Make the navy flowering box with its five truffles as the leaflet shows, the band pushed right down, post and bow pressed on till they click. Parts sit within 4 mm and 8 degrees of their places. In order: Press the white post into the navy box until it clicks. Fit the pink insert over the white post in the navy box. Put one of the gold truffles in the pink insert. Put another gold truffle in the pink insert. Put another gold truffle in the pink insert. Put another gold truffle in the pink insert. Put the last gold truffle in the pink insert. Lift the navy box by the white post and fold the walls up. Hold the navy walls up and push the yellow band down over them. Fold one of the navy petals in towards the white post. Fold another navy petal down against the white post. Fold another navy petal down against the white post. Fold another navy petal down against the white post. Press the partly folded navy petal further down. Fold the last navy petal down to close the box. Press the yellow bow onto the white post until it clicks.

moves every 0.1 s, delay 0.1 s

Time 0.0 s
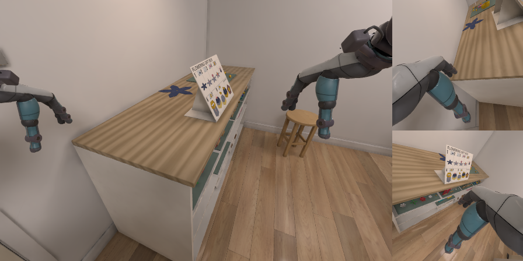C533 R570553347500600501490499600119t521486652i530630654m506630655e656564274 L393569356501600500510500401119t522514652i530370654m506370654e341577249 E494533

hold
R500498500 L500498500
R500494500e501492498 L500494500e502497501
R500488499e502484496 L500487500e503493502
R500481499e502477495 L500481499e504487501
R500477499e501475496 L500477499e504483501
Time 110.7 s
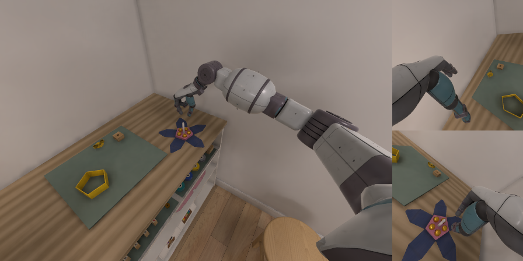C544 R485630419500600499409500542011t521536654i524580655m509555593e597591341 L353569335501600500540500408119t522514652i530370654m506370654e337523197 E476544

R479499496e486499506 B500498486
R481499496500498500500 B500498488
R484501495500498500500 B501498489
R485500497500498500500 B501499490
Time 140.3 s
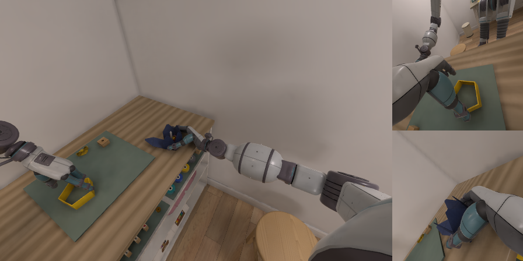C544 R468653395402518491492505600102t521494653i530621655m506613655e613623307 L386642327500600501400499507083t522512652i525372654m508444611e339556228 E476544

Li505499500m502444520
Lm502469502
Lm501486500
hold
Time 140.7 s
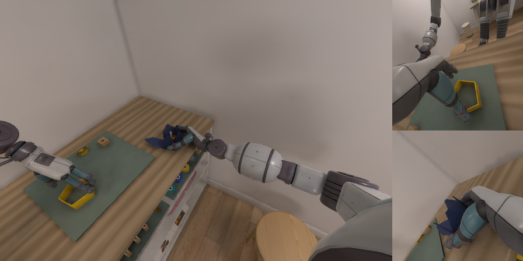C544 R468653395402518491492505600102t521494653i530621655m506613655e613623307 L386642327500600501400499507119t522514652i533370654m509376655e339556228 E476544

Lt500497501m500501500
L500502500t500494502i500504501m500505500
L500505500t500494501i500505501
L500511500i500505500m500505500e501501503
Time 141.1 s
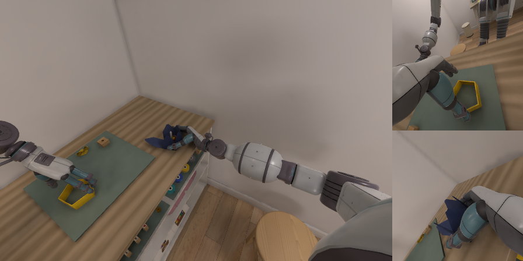C544 R468653395402518491492505600102t521494653i530621655m506613655e613623307 L386642327500600501400499507118t522511653i533371654m509373654e339556228 E476544

L499517501i501500499m500503500
L498520501i501497498
L498522500i501496498
L499518500t500497500i500495498m500504500
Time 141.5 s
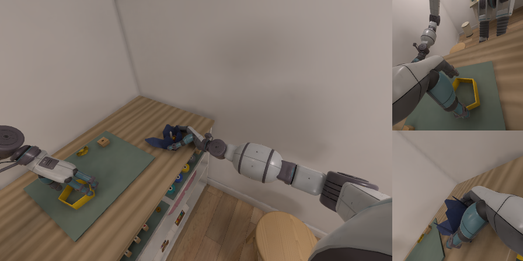C544 R468654395402518491492505600102t521494653i530621655m506613655e613623307 L386648327500600500400500507107t522506653i533381657m509377654e340558229 E476544

L499513500t500494500i500495498m500505500
L500507501i500491497m500505500
Lt499500500m500505500
Lm500505500
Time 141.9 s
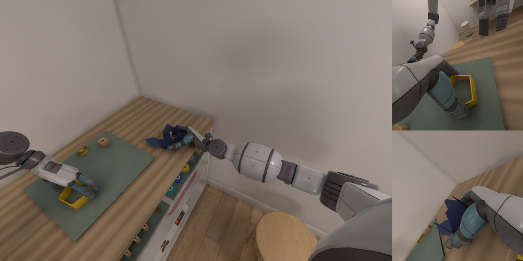C544 R468654395402518491492505600102t521494653i530621655m506613655e613623307 L386653327500600500400500507102t522503653i534381657m509381654e341561230 E476544

Lm500505500
Lt500497500m501500500
Lt500491501i500497499m500501500
Lt501487502i500499500m500503500
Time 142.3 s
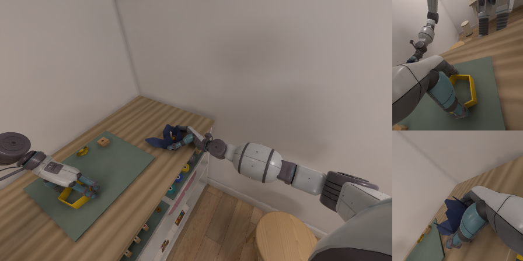C544 R468654395402518491492505600102t521494653i530621655m506613655e613623307 L386654327500600501400500507102t521504653i533378656m509385654e341561230 E476544

L500499500t501486502i500501500m500506500
L500495500500501500500t500488501
L500489501i500503501m500508500
L503479504m500509500e499488501
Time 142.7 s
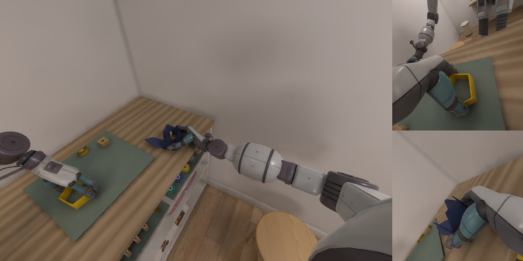C544 R468654395402518491492505600102t521494653i530621655m506613655e613623307 L386653327500600501400500508097t522499654i533379656m509383654e341561230 E476544

L507470509
L514460518
L521457526e505485522
L529458536500499500500e509485532
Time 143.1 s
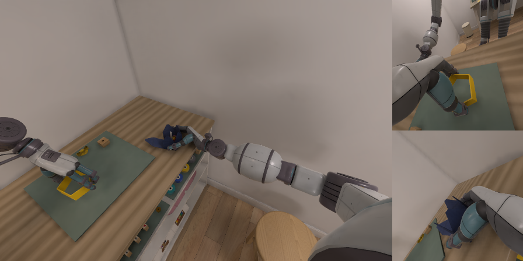C544 R468654395402518491492505600102t521494653i530621655m506613655e613624306 L389640332500600501400500508098t522499654i534379656m509384655e341557232 E476544

L534464543e513488539
L538475547500497498500e517494545
L540483551500496497500e520498547
L542492553500495497500e524503548
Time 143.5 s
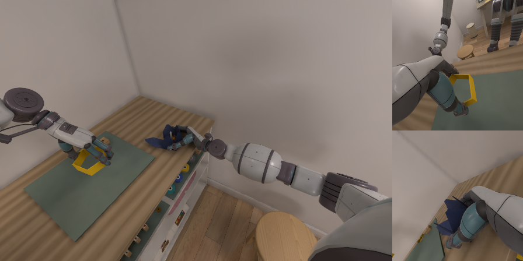C544 R468654395402518491492505600102t521494653i530621655m506613655e612624306 L401627347500600501400500506098t522499653i534379656m509384655e345552247 E476544

L544497554500494497500e528506549
L544500555501494497500e531507547
L543502554501494496500e533509545
L540504550501494494500e532514540
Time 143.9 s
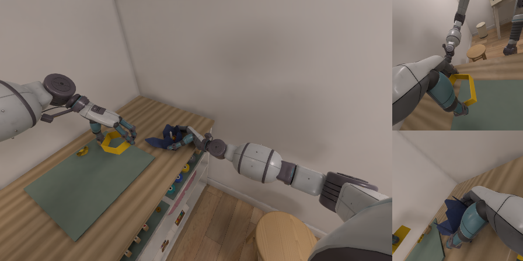C544 R468654395402518491492505600102t521494653i530621655m506613655e612624306 L421625370505600500400505498098t522499653i534379656m509384655e357553267 E476544

L535506546502495490500e530519533
L527510538503496485500
R500500500 L520513529503497481500
L512516520503498480500
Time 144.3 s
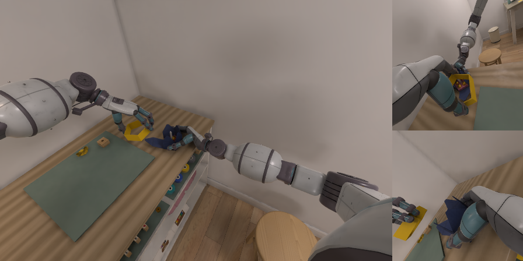C544 R468654395402518491492505600102t521494653i530621655m506613655e612624306 L436627387521598501403521492098t522499653i534379656m509384655e370560281 E476544

L507516514504499480500
L503513509503500485500
L502510505502500490500
hold
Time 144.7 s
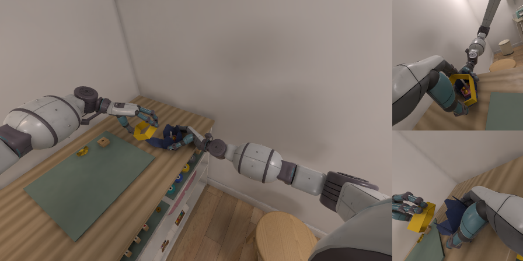C544 R468654395402518491492505600102t521494653i530621655m506613655e613623306 L440632393544590504411544492098t522499653i534379656m509384655e377576284 E476544

L500503500
hold
hold
hold
L501502498501499500500e497507494
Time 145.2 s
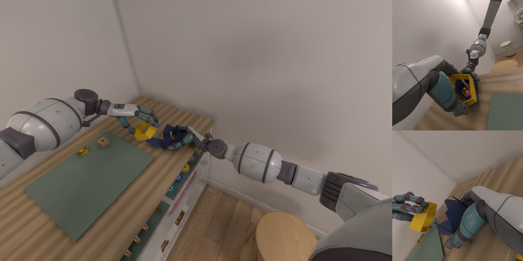C544 R468654395402518491492505600102t521494653i530621655m506613655e613624306 L440633393546589505412546492098t522499653i534379656m509384655e379578284 E476544

L502505496501498499500e496513491
L501512496500498499500e499518491
L501518498500498499500e503516495
L502520500
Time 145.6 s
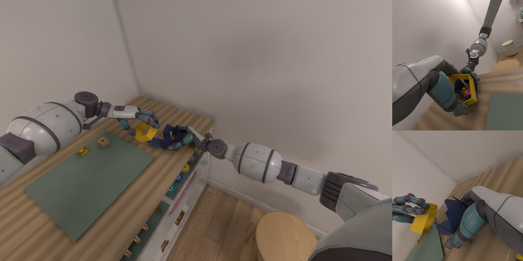C544 R468654395402518491492505600102t521494653i530621655m506613655e613624307 L441635392547588506412547491098t522499653i534379656m509384655e378582282 E476544

L505516500t498490501
L510505501
L516495502
L519488503
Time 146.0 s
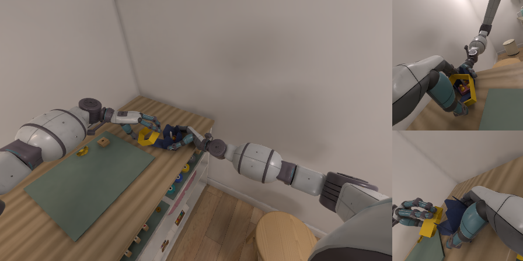C544 R468654395402518491492505600102t521494653i530621655m506613655e613624306 L442641392547588507413547490098t521500653i534379656m509384655e380586282 E476544

L520487503
L520487502
L520487503t501490501e501493505
L521489503
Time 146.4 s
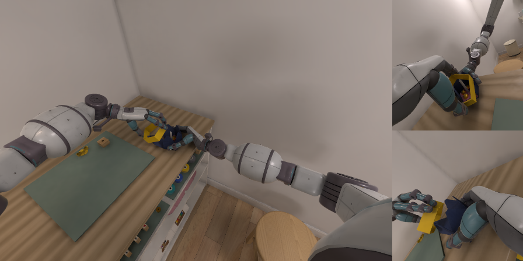C544 R468654395402518491492505600102t521494653i530621655m506613655e612624306 L451636393547588507412547490098t520500654i533379656m509384655e381585283 E476544

L522491503500500501500
L523495503500500504500
L523497503499500507500
L523498503499500509500
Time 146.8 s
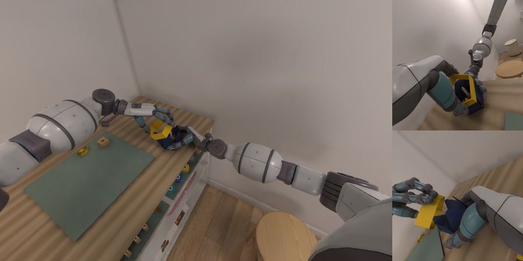C544 R468654395402518491492505600102t521494653i530621655m506613655e613624306 L459632394545589507411545490098t521500654i534379656m509384655e382582285 E476544

L521498503499500510500e506479513
L519498502499500511500
L518498502499500511500
L515501501498500513500
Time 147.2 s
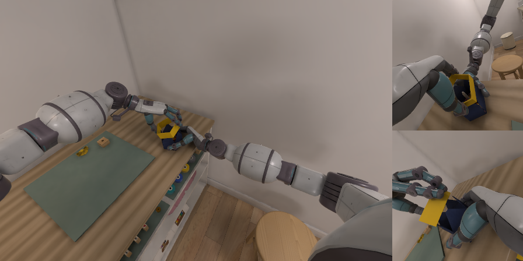C544 R468654395402518491492505600102t521494653i530621655m506613655e612624306 L467632395534594505407534489098t521500654i534379656m509384655e385575290 E476544

L511505501497500516500
L507506502498500518500
L503510501498500517500
L499509500499500512500
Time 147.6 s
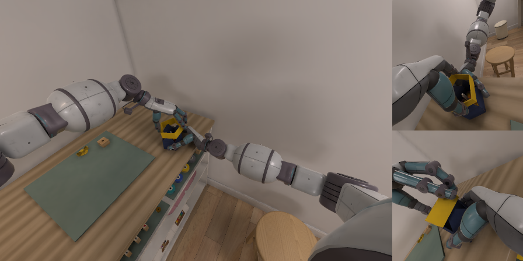C544 R468654395402518491492505600102t521494653i530621655m506613655e613624306 L471633396515599502402515488098t521500654i534379656m509384655e389566296 E476544

L496507499499500506500e504491505
L496503500
L498501500
hold
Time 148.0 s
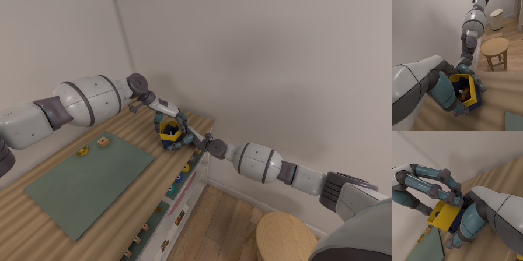C544 R468654395402518491492505600102t521494653i530621655m506613655e613624306 L470637396500600501401500488098t521500654i534379656m509384655e392561299 E476544

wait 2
Rt500501500 Lt501487501i499503501m500509500
Rt501500500m500499500 Lt501486501
Rt500499500i500501500m500501500
hold
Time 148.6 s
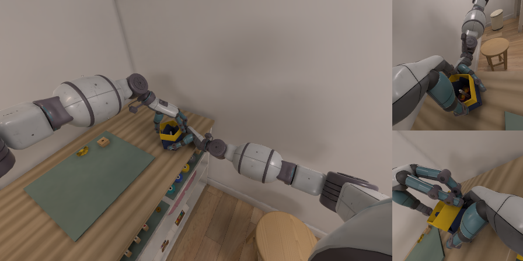C544 R468654395402518491492505600102t521494653i530621655m506613655e613624306 L470637396500600501401500488097t521500654i533379656m508385655e392562299 E476544

Rt500498500i500502500m500502500
Ri500502500m500502500
Rt500495500i500501501m500506500
Rt500492498i500508498m500512500
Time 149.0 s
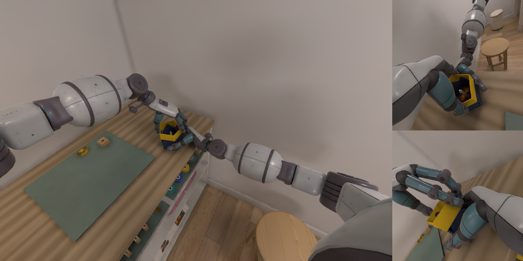C544 R468654395402518491492505600107t521492653i530624654m506615655e613624306 L470637396500600501401500488097t522500654i533380657m508385655e392562299 E476544

Rt501490497i500510497m500515499
Rt501492497i500509496
Rt501498500i500503499
Rt500503501i500498501
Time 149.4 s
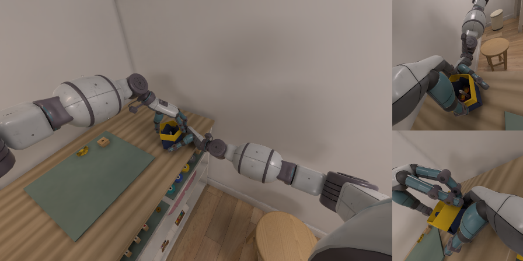C544 R468654395402518491492505600119t522481650i530634652m506630654e613624306 L470637396500600501401500488097t522500654i533380657m508385655e392562299 E476544

R503500500t500501499i500500499m500504498
R508499501t500495497i500506496m500508496
R517498502t500490494i500508494m500510494
R528497503t499491495i500510494m500509495 Lt499486501
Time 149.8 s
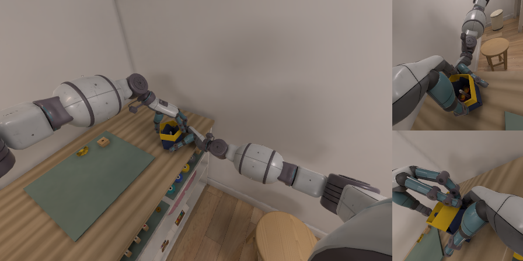C544 R470653395402518491492505600119t522480648i530633652m506636651e613625305 L470637396500600501401500488097t522500654i533380657m508385655e392562299 E476544

R539497503i500509493m500506496 L500502500
R547495504i500504497 L501505500
R551494506t500498499m500501499e518504471 L501511499
R552495506t501500499e518501474 L500517499
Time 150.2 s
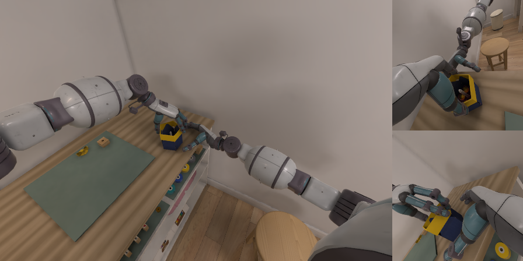C544 R487652397402518491492505600119t521473645i530644645m506643646e617629293 L470638396500600501401500488097t521500654i533380657m508385655e392562299 E476544

R550496506e515501476 L499522500
R544497504t500501500 L500524500
R534498504 L500530499
R523500504 L500533499t501484501
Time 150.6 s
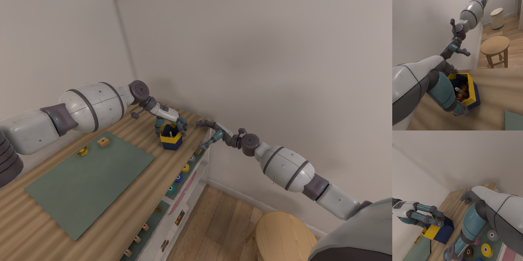C544 R506650399402518491492505600119t522473644i530643645m506644646e624630285 L470644396501600502401501488097t520500653i534379656m508386655e393566300 E476544

R512500504 L499532500e506514501
R505500504 L499532500
L500525501
L500508502
